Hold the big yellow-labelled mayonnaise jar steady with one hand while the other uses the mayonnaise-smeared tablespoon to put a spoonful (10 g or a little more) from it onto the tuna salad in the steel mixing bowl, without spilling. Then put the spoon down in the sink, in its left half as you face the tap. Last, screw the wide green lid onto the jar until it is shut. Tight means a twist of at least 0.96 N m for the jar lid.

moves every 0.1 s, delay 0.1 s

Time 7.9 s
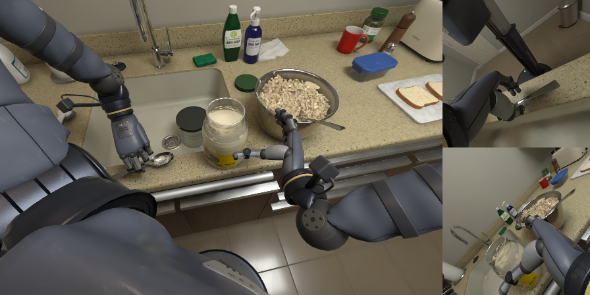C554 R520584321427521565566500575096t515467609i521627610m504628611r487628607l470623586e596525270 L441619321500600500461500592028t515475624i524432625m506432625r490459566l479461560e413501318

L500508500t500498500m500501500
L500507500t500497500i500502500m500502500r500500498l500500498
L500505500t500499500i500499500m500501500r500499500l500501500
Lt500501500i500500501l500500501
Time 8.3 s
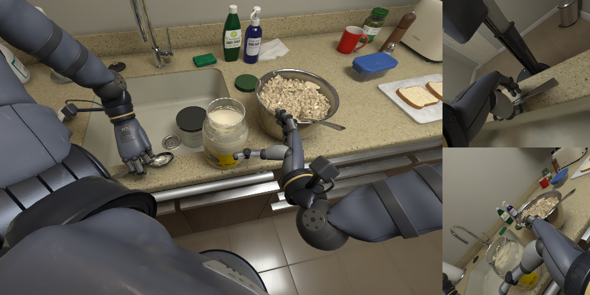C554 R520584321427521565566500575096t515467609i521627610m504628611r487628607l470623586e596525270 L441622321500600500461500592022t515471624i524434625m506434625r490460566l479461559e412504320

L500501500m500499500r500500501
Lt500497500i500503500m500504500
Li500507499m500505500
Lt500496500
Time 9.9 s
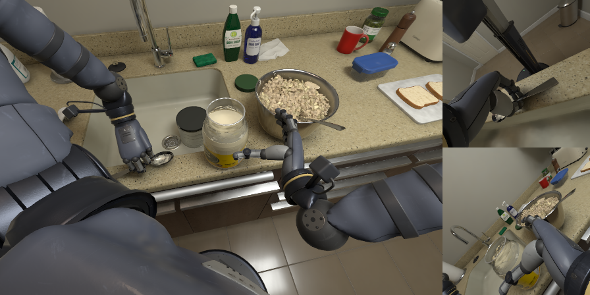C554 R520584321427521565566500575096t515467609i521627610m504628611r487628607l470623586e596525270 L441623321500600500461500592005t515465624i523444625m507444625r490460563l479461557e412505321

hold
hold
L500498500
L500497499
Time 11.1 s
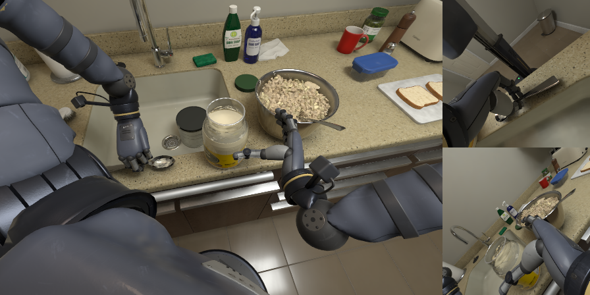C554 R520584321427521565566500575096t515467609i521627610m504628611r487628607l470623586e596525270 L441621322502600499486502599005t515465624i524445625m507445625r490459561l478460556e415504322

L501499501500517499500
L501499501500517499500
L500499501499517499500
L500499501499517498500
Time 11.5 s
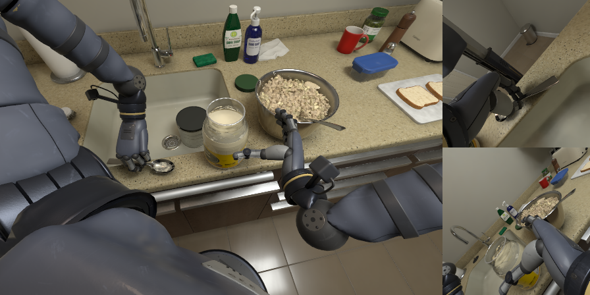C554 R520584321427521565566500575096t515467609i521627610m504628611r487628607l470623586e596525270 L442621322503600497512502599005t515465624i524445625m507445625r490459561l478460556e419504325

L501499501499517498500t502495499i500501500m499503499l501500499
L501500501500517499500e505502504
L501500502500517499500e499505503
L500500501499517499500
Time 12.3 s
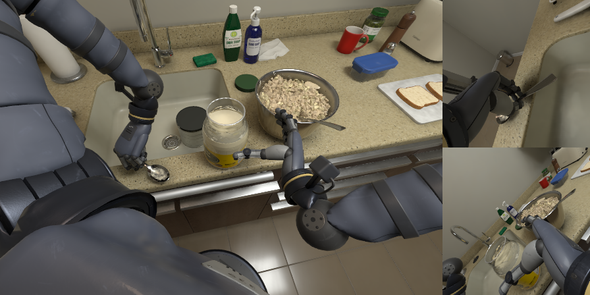C554 R520584321427521565566500575096t515467609i521627610m504628611r487628607l470623586e596525270 L442621323506600493560502580005t516465625i524444626m506445625r490459561l479460555e423505328

L501500501499517499500e494507502
L500501501499517498500
L500501502500517498500
L501501502500517499500
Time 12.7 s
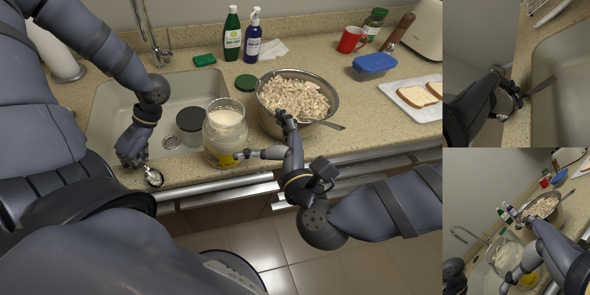C554 R520584321427521565566500575096t515467609i521627610m504628611r487628607l470623586e596525270 L442621324505599490578502562005t515465625i524444625m506445625r490459561l479460555e423507330

L501502500499514499500e504503504
L501504500500510499500e497507503
L500506500500508499500e494509503
L499506500500506500500e496509504
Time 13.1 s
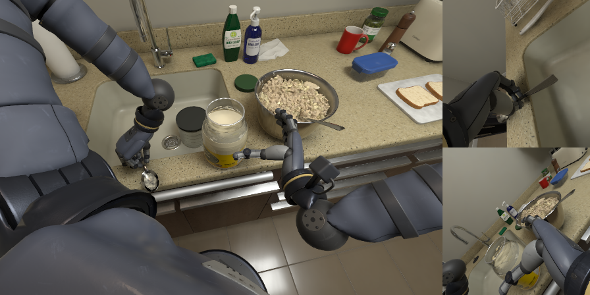C554 R520584321427521565566500575096t515467609i521627610m504628611r487628607l470623586e596525270 L442622324505599489589500545005t515465625i524444625m506445625r490459561l479460555e424508331

L500505500500505500500
L500503500500503500500
L500501499500502500500
hold
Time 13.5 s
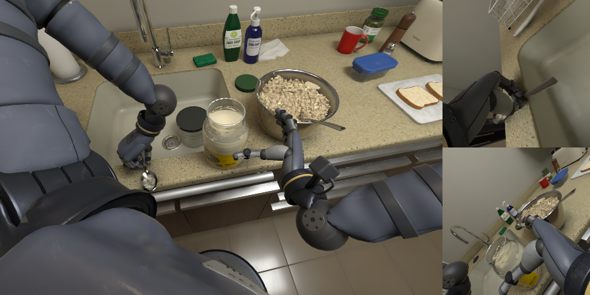C554 R520584321427521565566500575096t515467609i521627610m504628611r487628607l470623586e596525270 L442625324504599489593500538005t515465625i524444625m506445625r490459561l479460555e423511333

L500500500
hold
Lt500496499i500502500m500502500
Lt500499500i500501500m500501500
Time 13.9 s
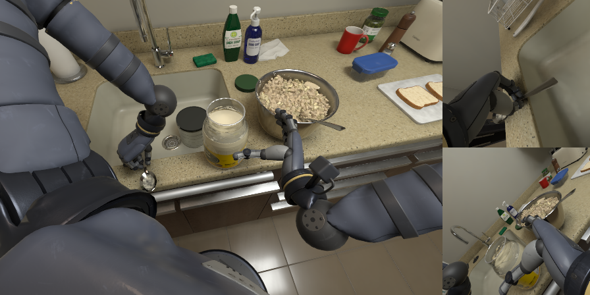C554 R520584321427521565566500575096t515467609i521627610m504628611r487628607l470623586e596525270 L442625324504599489593500537005t515465625i524444625m506445625r490459561l479460555e424511333

Lt500501500i500499500m500499500
Lt500502500i500498500m500498500
Lt500503500i500496500m500496500
Lt500504500i500495500m500495500
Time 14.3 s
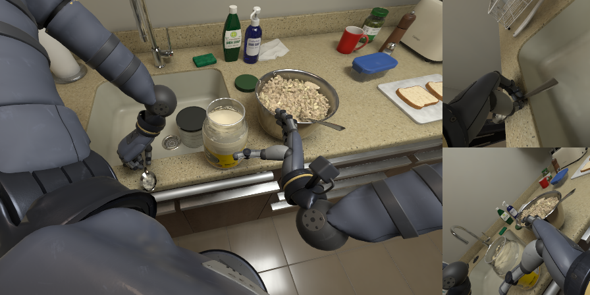C554 R520584321427521565566500575096t515467609i521627610m504628611r487628607l470623586e596525270 L442625324504599489593500537008t515467625i524443626m506444626r490459561l479460555e424511333

Lt500502500r500500501l500500501
Lr500500502l500500502
Lt500499500m500499500l500501503
Lr500500502l500501503
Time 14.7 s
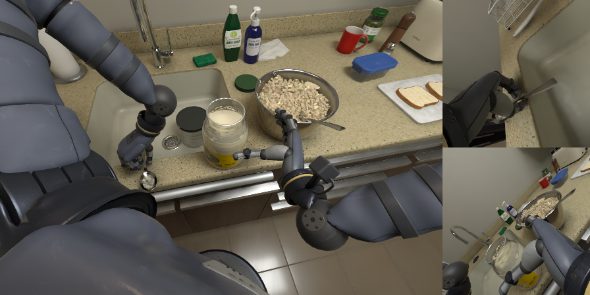C554 R520584321427521565566500575096t515467609i521627610m504628611r487628607l470623586e596525270 L442625324504599489593500537015t515469625i524438626m506439626r490459563l479460557e424511333

Lt500499500r500500502
hold
Lt500499499r500500502l500500501
hold
Lr500501501
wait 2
L500494499t500508500i500492500m500492500
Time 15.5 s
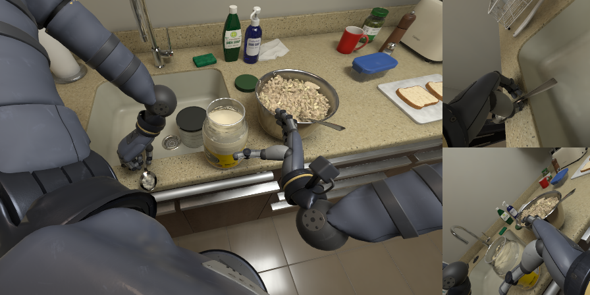C554 R520584321427521565566500575096t515467609i521627610m504628611r487628607l470623586e596525270 L442625324504599489593500537014t515468624i524438626m506439626r490460566l478461559e424511333

L499487500500500499500t500509500m500491500
L497482503500501496500
L495481506499502493500t500503500
L492486509499503488500
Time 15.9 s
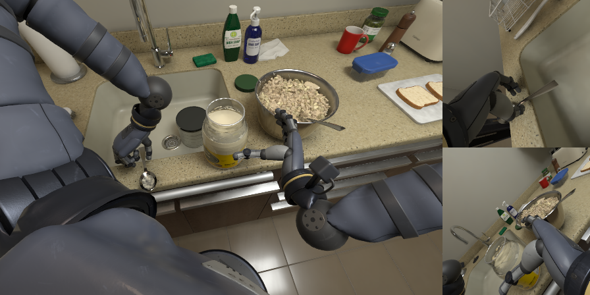C554 R520584321426521565566500575096t515467609i521627610m504628611r487628607l470623586e596525270 L442619325508599488593496536030t515476624i524431626m506430626r490460566l478461559e420507328

L490493513499504484500
L489497515499505482500
L488497516499505482500
L489498515499505482500
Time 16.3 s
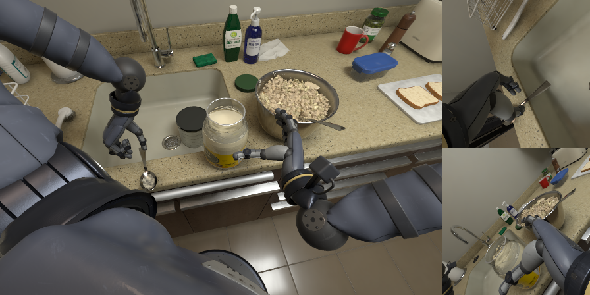C554 R520584321426521565566500575096t515467609i521627610m504628611r487628607l470623586e596525270 L438616331531594485592475531031t515476624i524430626m506430626r490460566l478461559e406505315

L489498514499505482500
L489500514499505482500
L489502514499506482500
L489504513499506482500
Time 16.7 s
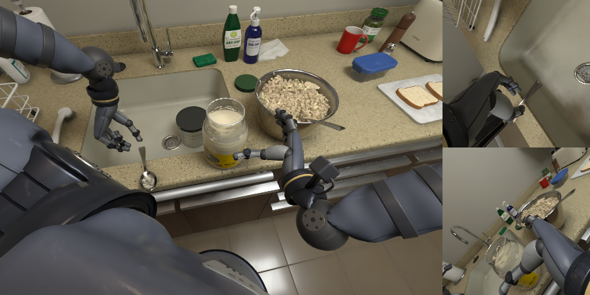C554 R520584321426521565566500575096t515467609i521627610m504628611r487628607l470623586e596525270 L434615337554582481584451525031t515476624i524430626m506430626r490460566l478461559e396507305

L489506512499505482500
L489508511499505482500
L490510510499505482500
L490511510499505482500
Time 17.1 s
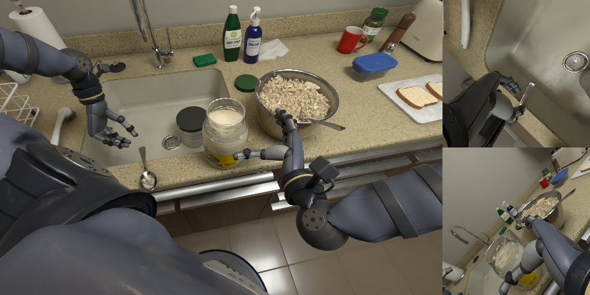C554 R520584321427521565566500575096t515467609i521627610m504628611r487628607l470623586e596525270 L430617342572564475569430520031t515476624i524430626m506430626r490460566l478461559e390515302

L490512510499506482500
L490513510499506482500
L491514509499505482500
L492516508499505482500
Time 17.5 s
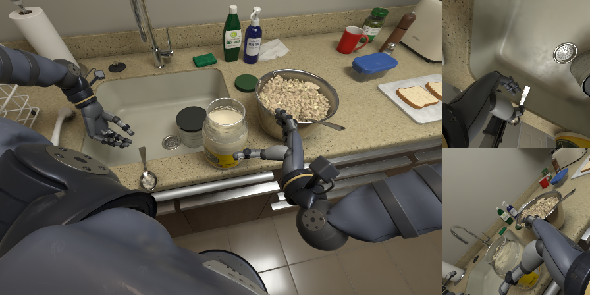C554 R520584321427521565566500575096t515467609i521627610m504628611r487628607l470623586e596525270 L426622346585542468549415517031t515476624i524430626m506430626r490460566l478461559e386526303

L493519505499505483500
L496522502499504485500
L499524499499503488500
L501520498500502492500
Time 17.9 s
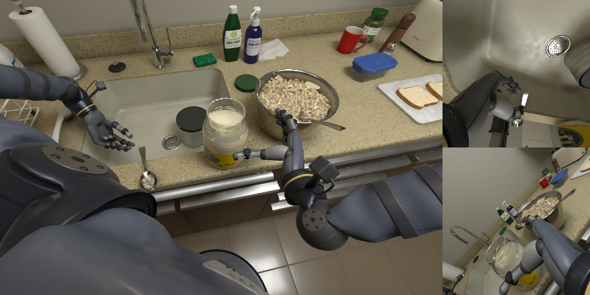C554 R520584321427521565566500575096t515467609i521627610m504628611r487628607l470623586e596525270 L424629347590520461528405516031t515476624i524430626m506430626r490460566l478461559e386539309

L501514497500501495500
L500507498500501498500
hold
hold
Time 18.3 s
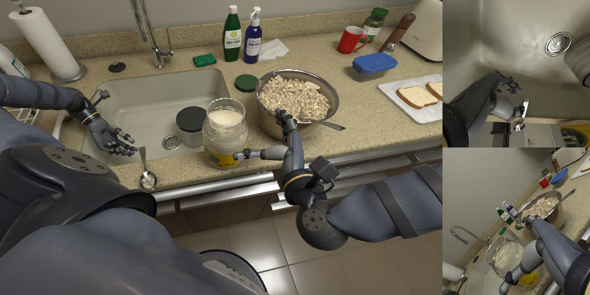C554 R520584321427521565566500575096t515467609i521627610m504628611r487628607l470623586e596525270 L424634347590514460522404516031t515476624i524430626m506430626r490460566l478461559e387546312

hold
L503500498500499499500
L506500496499499497500
L509499493498499496500
L511499492498499496500t500496500i500504500m500504500
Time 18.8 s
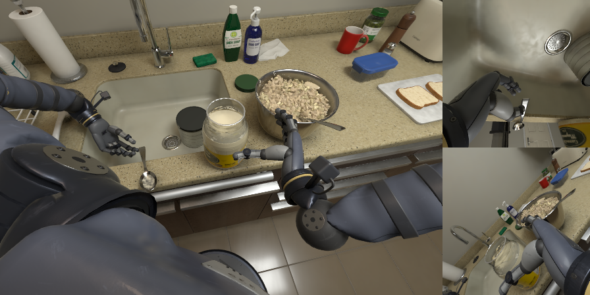C554 R520584321427521565566500575096t515467609i521627610m504628611r487628607l470623586e596525270 L426634346591511460519403517031t515476624i524430626m506430626r490460566l478461559e387546312

L511499492498499496500t500492499i499505499m500504499
L512499493498499495500t500497500i500503500m500504500
L512499493498499495500t501492498i499505498m500504498l501500499
L511499493498499496500t500502500i501500500m501500500l501500500
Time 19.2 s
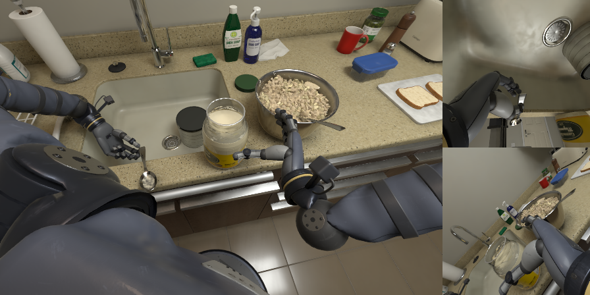C554 R520584321427521565566500575096t515467609i521627610m504628611r487628607l470623586e596525270 L431634342592504462512403520022t515471624i524434625m506434625r490460566l478461559e387546312

L509499493499499497500i500499500m500499500
L506500495499499497500t499504501m500499501l500500501
L503500497
hold
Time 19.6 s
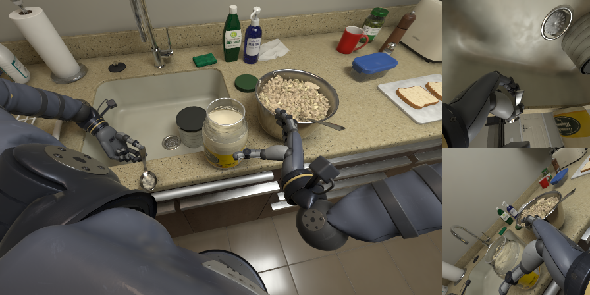C554 R520584321427521565566500575096t515467609i521627610m504628611r487628607l470623586e596525270 L434633340593499463508403522023t515472624i524434625m506434625r490460566l479461559e387546312

hold
Lt500496500i500504500m500504500
Lt500495500m500505500
Li500505500m500505500
Lt500496500i500505500m500505500
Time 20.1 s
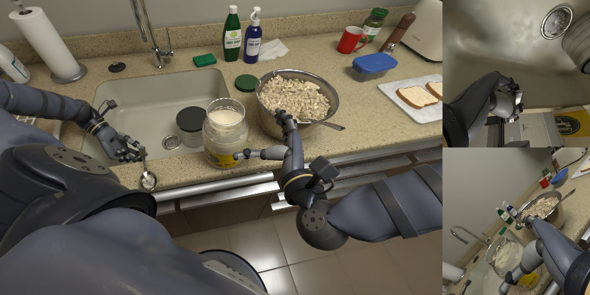C554 R520584321427521565566500575096t515467609i521627610m504628611r487628607l470623586e596525270 L435633340593499463508403522018t515470624i524437625m506437625r490460566l479461560e387547312

Lt500497500i500505500m500505500
Lt500497500i500505500m500505500
Lt500496500i500505500m500505500
Lt500496500i500505500m500505500
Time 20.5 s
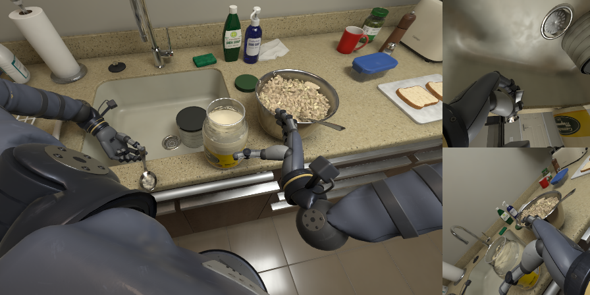C554 R520584321427521565566500575096t515467609i521627610m504628611r487628607l470623586e596525270 L435633340593499463508403522008t515466624i524443625m506443625r490460566l479461560e387547312

Lt500496500i500505500m500505500
Lt500496500i500504500
Lt501493498i499504499m500503498l500500499
Lt503478491i497510495m499510494r500499498l500500498
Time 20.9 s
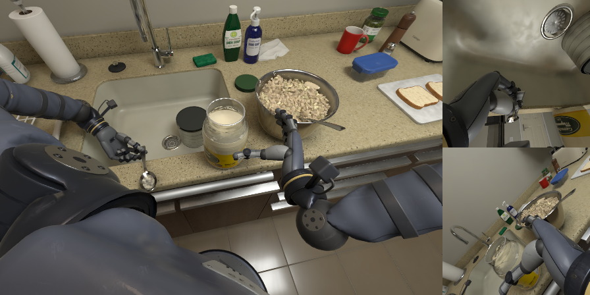C554 R520584321427521565566500575096t515467609i521627610m504628611r487628607l470623586e596525270 L435633340593499463508403522001t515463625i524447626m506448626r490460566l479461560e387547312

Lt505466481i496516491m498516489r500500497l501500497
Lt505464480i495518490m498517489
Li494519491m498519489r500500497l501499497
Li491517492r499500497
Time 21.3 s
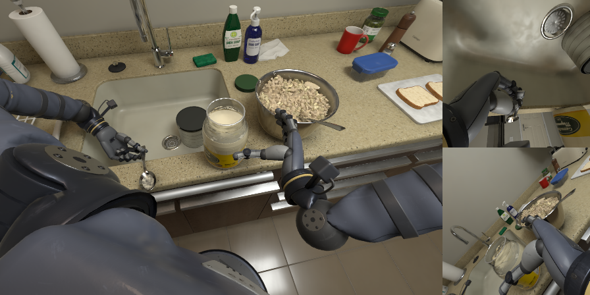C554 R520584321427521565566500575096t515467609i521627610m504628611r487628607l470623586e596525270 L435633340593499463508403522000t516460624i528449625m507448625r491460563l479461557e387547312

Li493518491l500500498
Lr500500497l500500498
hold
Li495519491r500499497l500499498
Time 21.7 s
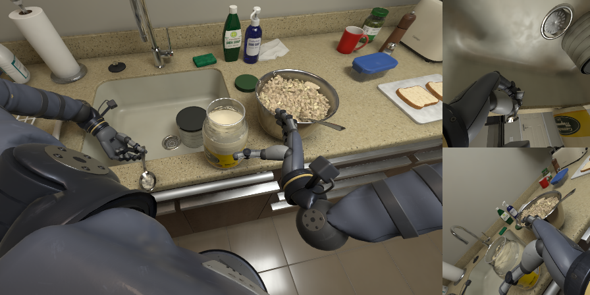C554 R520584321427521565566500575096t515467609i521627610m504628611r487628607l470623586e596525270 L435633340593499463508403522000t515460623i523448625m505449625r490460560l479460555e387547312

hold
R499500500t500502503i500497502m500497502r500497503l501498502 L500498500
R496503504t500502502m500498501e503511502 L500492501r500499499l500499498
R492507508t500505504i500495503m500497501e505521504 L500484502
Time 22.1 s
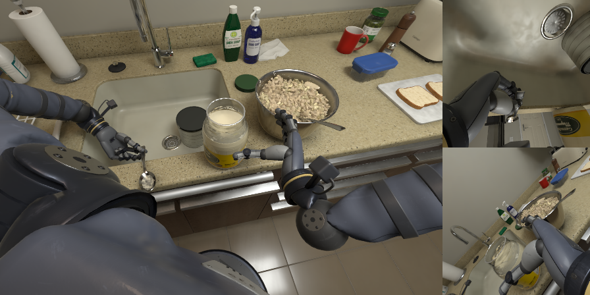C554 R520584321427521565566500575096t515467609i521626611m504627612r487628607l470622587e596525270 L435633340593499463508403522000t515461624i525449625m505449625r490459558l479459553e387546312

R487511513t500501500i500499500m500499500e495522510 L500476503
R484513516t500503501i500498501m500499501e485517514 L500469504501500500500t506464480i494517491r499499499
R481513517t500499500i500501500e484517514 L502463505502500500500
R481512516t500501500i500500501m501500500e489522511 L506459506503500501500
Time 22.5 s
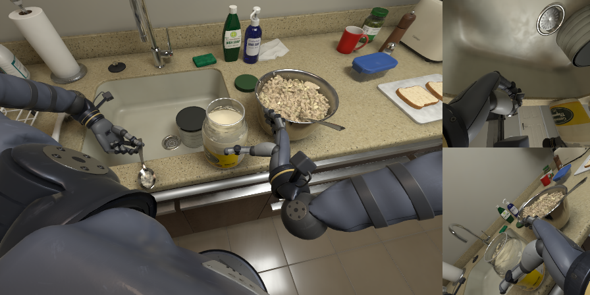C554 R515589326426521565566500575096t515470612i521623612m504625613r487625610l471621588e594533274 L434624341593499463508403521000t514461624i525449625m506448626r490458557l478458551e386540309

R484510514t500504503i500497502m500499501e496526507 L512454507505500502500
R488507512t500499499i500501499e499524504 L516450507507500502500
R489505511t500498499i500501499e501524502 L518448507508499502500
R488503510t500497499e498523502 L518449508508499502500
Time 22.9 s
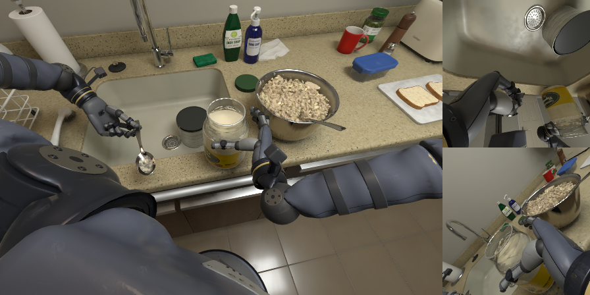C554 R508593333426521564566500575096t515472613i521621614m504624614r487625610l471621588e591543277 L439605344593505463510402514000t514461624i523449625m505448626r490458556l478458551e385528302

R490502508t500499500m500501500e498518502 L517449508507499502500
R493502506t500502502i500496503m500496503r500495504l501498502e498513501 L517449508507499502500
R497501503t500508505i500488508m500488508r500487509l501491508e499509500 L519450508508500502500
R499500501t500506504i500488508m500487508r500487509l501491508 L522451509509500502500
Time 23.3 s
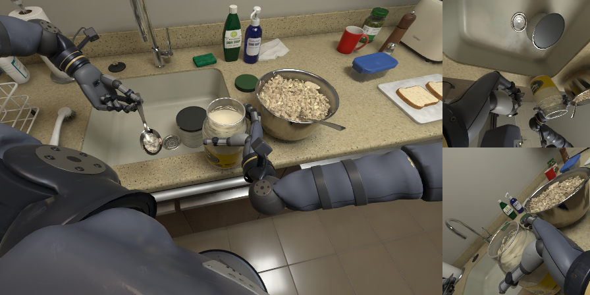C554 R503594337427521565566500575096t515470613i521623613m504624614r487624610l471620589e591551278 L447583348593513466514401503000t514461624i523449625m505448626r490458556l478458551e385518294

R500500501t500499499i500489508m500488508r500487508l500491508 L526455510509499502500
Ri500492505m500493503r500495503l500492507 L529460511510499502500
Rt500502501i500501499m500502499r500498501l500496503 L532466512511499503500
Rt500507504i500502498m500504497r500499500l501500500 L534472512511499503500e509488506
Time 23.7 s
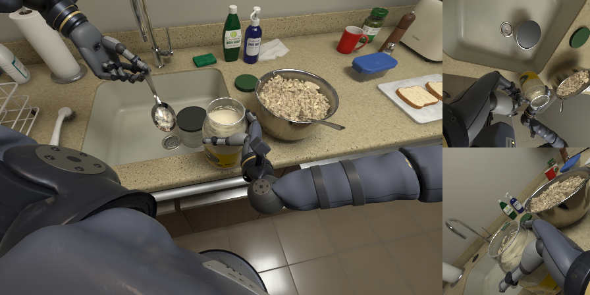C554 R503594337427521565566500575096t515470613i521610622m504610624r487612620l471610598e591552278 L457563352593521469519402489000t514461624i523449625m505448626r490458556l478458551e386512291

Rt499506503i500503497m500503498r500498500l501498501 L537478512511498503500e511487510
Rl500498501 L539483513511498503500e513487513
Rt499505502i500497502m500495502l500495503 L540486513511499502500m499519487r500499499e516485514
Rt499505502 L539487512511499502500
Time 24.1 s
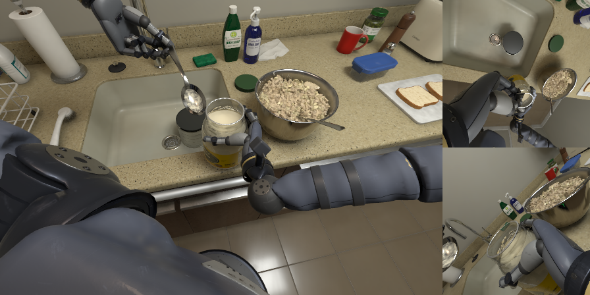C554 R503594337427521565566499575096t516476616i521611620m504613621r487610620l472609599e590552278 L473554357592531475524407473000t514461624i523449625m505448626r490458556l478458551e391507295

L532490510509499502500
Rr500501500 L522493507506499502500
Ri500499500r500501500 L511496504503499501500
Rl499498501
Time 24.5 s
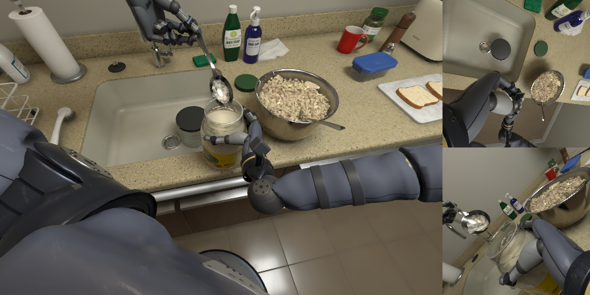C554 R503594337427521565566499575096t517479618i521608623m504609623r488610620l473606601e590552278 L487549361590538480528412461000t514461624i523449625m506449625r490457556l478458551e398500300

Rt498502501r500499500
Rt498503501i500499500l499498501
Rt498504501
Rt498506502i500498500m500499500
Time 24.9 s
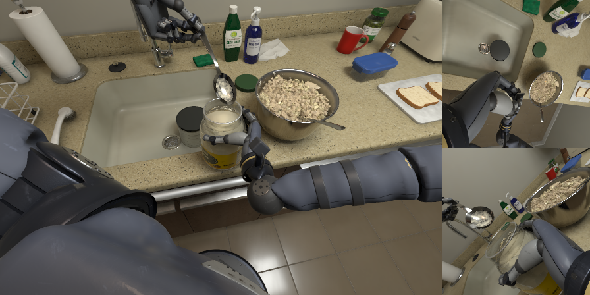C554 R503594337427521565566499575096t517479618i521607622m504609623r488610620l473605602e591552278 L488549362591538481528413461000t514461624i523449625m506449625r490457556l478458551e400499300

Rt498507503i500498501
Rt497508503m500498501l499500500
Rt497509503i500498501
L501500502
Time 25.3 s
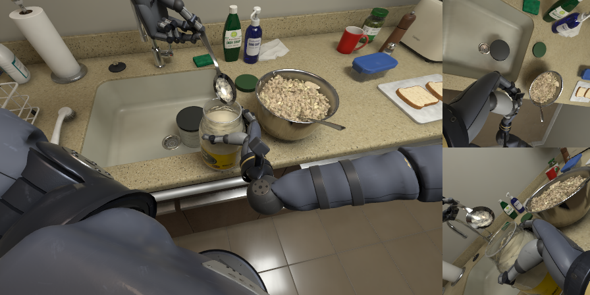C554 R502594337426521564566499575096t520480619i521605623m504608623r488609620l473604602e590552279 L488549362591538481528413461000t514461624i523449625m506449625r490457556l478458551e400500300

Rl500499501
hold
Rt494506501 L501501501
Rm500498500
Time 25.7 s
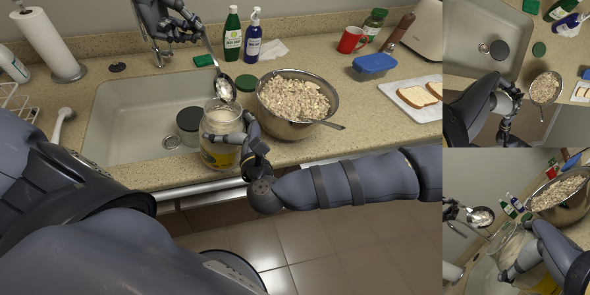C554 R502594337426521564566500576096t521483620i521604624m504608624r488609620l472605602e591552279 L488549362591538481528413461000t514461624i523449625m506449625r490457556l478458551e400500300

R503502502l500499500
R502502501501501500500
R502502499502500500500l500501500
R501502497503500499500l500502499e503510498
R501502497504500499500
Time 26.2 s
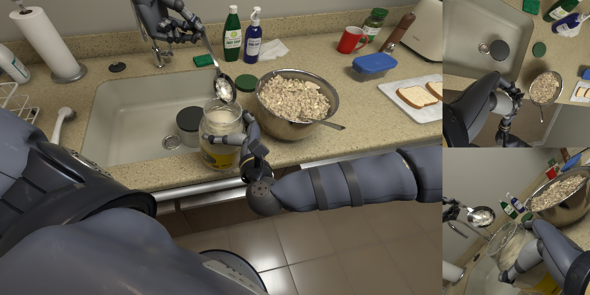C554 R502594336426520564565499576096t519483619i521604624m504608623r488610620l472605602e590552279 L488549362591538481528413461000t514461624i523449625m506449625r490457556l478458551e400500300

R501502497504501499500t497505501l500499500
R502502497504501499500
R502502498t498505501l500501500
R502502499502500500500t498506502i500496502m500490502
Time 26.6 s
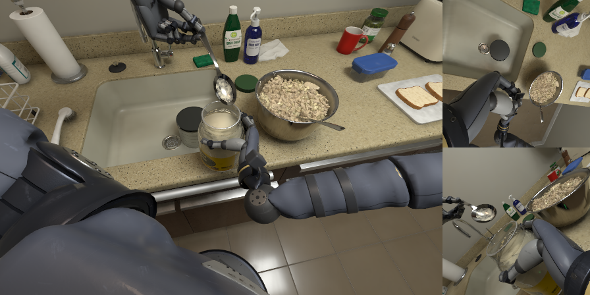C554 R501595334426517566566494575096t519483619i521604624m504608623r487610619l472605601e590557278 L488550362591538481528413461000t514461624i523449625m506449625r490457556l478458551e400500300

Rt497511504i500493504 Lt508464480
Rr500498501l500499501
Rt496510503m500492502
Ri499490503r500499500
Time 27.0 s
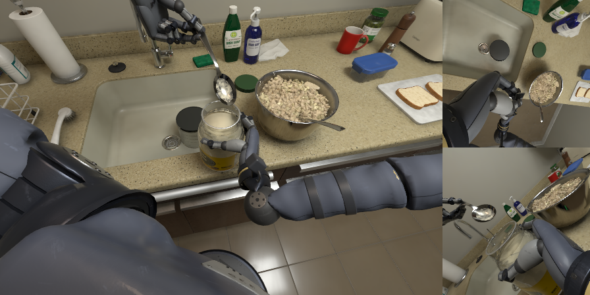C554 R501595334427516566566493575096t520484621i521606624m504607624r487610620l472607601e590557278 L488550362591538481528413461000t514461624i523449625m506449625r490457556l478458551e399500300

R500501498i499491502r500499500l500498501 L501502498502500501500
L502505494505500503500
L503509489507500505500
Rt496509502l500501499 L504513484510500507500
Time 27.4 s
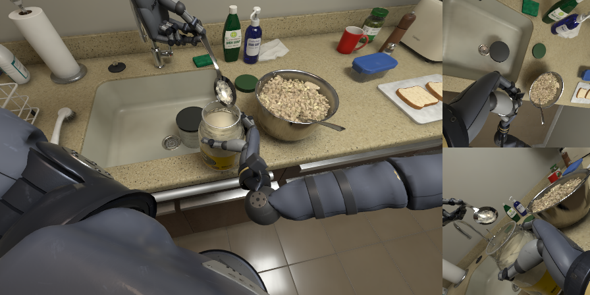C554 R502595334427516566566493575096t520484621i522607624m504607625r487609620l472605602e590557278 L489551361590540482530414458000t514461624i523449625m506449625r490457556l478458551e400498298

L505515482512500509500e508485484
L505516482513499510500e510485485
L505517485510500508500e508490492
L505519489506502505500e503499503
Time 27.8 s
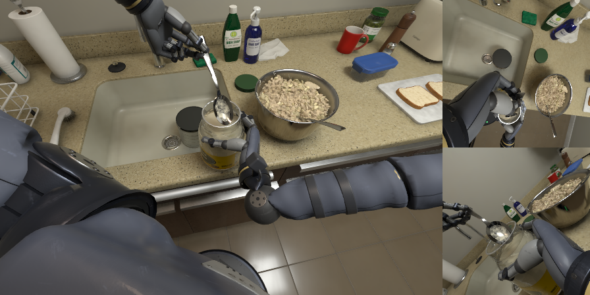C554 R502595334427516566566493575096t520484621i522607624m504607625r487609620l472605601e590557278 L490558355584553490540427445000t514461624i523449625m506449625r490457556l478458551e403492292

Rt495512503i499489504m500492501r500500501l500501500 L504520494503504502500e497508512
L504520497501505500500e496510516
L504520498499504499500e498509516
Rt495512502m500491501r500497501l500498501 L504519498497503499500e499510516
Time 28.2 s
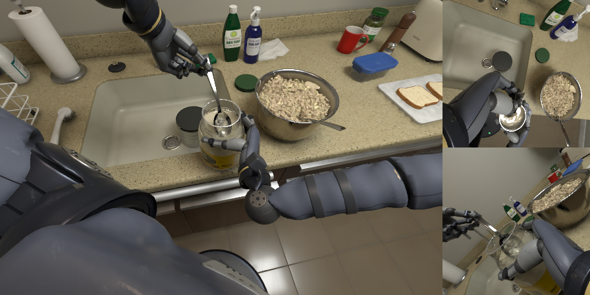C554 R502595334427516566566492575096t520485621i522606624m504608625r487611620l472607601e590557278 L492566352581557490540432438000t514461624i523449625m506449625r490457556l478458551e403494296

L502516499493502498500
L499512501489500496500
Rt495511502r500496501l500501500 L496508503487498495500
L493504505487496494500
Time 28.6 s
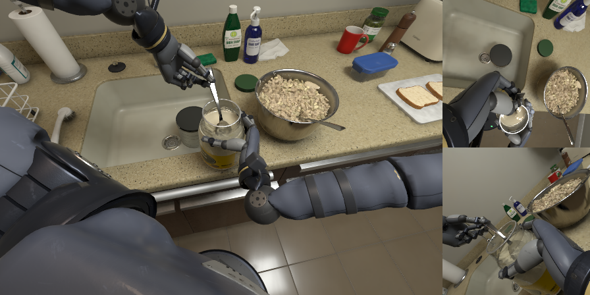C554 R502595334427516566566493575096t520487622i522607624m504609625r487611620l472605601e590557278 L493573352583553482536425444000t514461624i523449625m506449625r490457556l478458551e401500303

L491502506487494494500
L490501507487493494500
L488501507488492494500
L486500507489491495500
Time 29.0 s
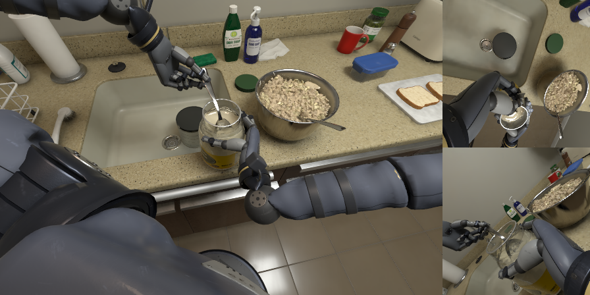C554 R502595334427516566566493575096t520487622i522607624m504609625r487611620l472606601e590557278 L490575355589542480532413463000t514461624i523449625m506449625r490457556l478458551e395510306

L485500506490490494500
L484501504490490494500
L484502502490490493500
L485502500490490493500
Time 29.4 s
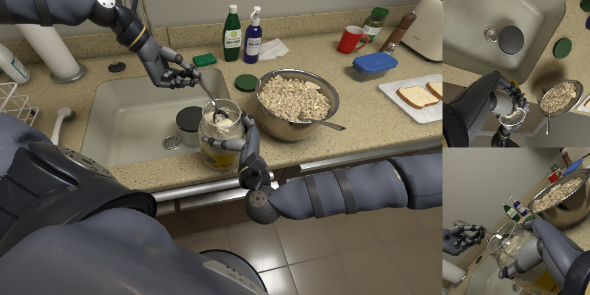C554 R502595334427516566566492575096t520487622i522607624m504609625r487611620l472606601e590557278 L483575358594531487528406481000t514461624i523449625m506449625r490457556l478458551e391515303

L487503499490491492500
L488505497490492492500
L490506496490493491500
L492506495490493491500
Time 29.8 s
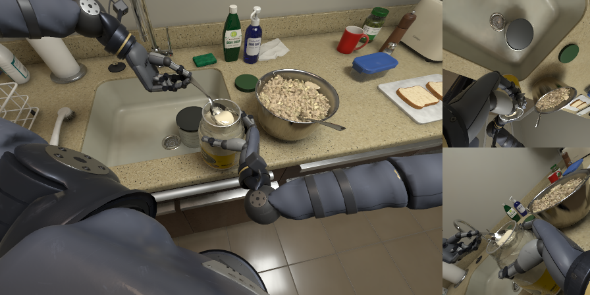C554 R502595334427516566566492575096t520487622i522607624m504609625r487611620l472606601e590557278 L478576359598518496518402499000t514461624i523449625m506449625r490457556l478458551e387518299

L494505493490494490500
L496502491490494490500
L499498492491493490500
L502494495492492491500
